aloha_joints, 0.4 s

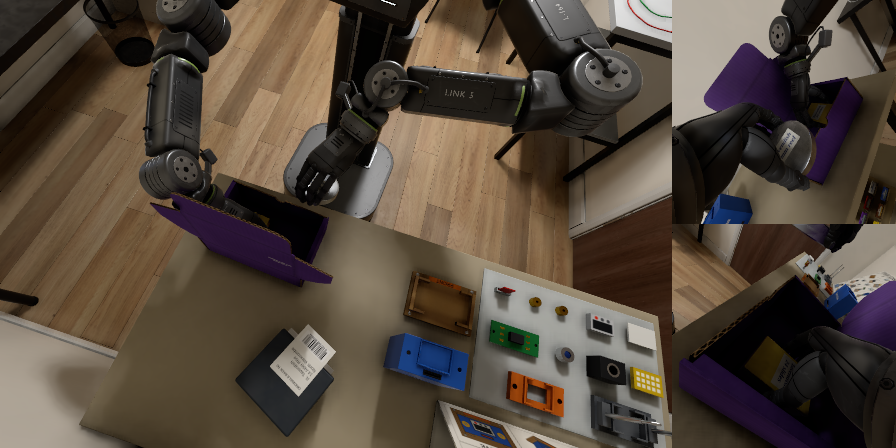R joints 69 10 -72 38 102 -68 -74, 617 -33 24, 0 0 -100, -2 100 0, 54, tips 13 6 105, 18 73 105, 3 73 105, -10 74 102, -23 71 92. L joints 86 45 -100 124 30 -62 69, 514 74 137, 27 0 -96, -87 44 -24, 72, tips 13 3 105, 17 -82 105, 4 -83 105, -11 -78 102, -24 -79 90. Torso joints 716. Base. Camera 796 167 653, -40 -6 -92, -38 92 10
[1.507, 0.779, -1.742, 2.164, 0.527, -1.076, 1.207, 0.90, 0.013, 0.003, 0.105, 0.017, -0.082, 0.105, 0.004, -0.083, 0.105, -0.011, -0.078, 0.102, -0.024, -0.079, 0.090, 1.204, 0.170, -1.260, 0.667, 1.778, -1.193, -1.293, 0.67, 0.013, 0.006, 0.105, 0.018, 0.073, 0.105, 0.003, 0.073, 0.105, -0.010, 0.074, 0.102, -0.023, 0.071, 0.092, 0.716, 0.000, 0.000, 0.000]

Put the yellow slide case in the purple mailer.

[1.508, 0.779, -1.741, 2.164, 0.527, -1.076, 1.207, 0.71, 0.013, -0.008, 0.106, 0.017, -0.075, 0.106, 0.004, -0.080, 0.105, -0.010, -0.078, 0.102, -0.024, -0.079, 0.091, 1.204, 0.170, -1.261, 0.667, 1.777, -1.193, -1.291, 0.80, 0.012, 0.001, 0.105, 0.018, 0.078, 0.105, 0.003, 0.079, 0.105, -0.010, 0.079, 0.102, -0.023, 0.079, 0.090, 0.716, 0.000, 0.000, 0.000]
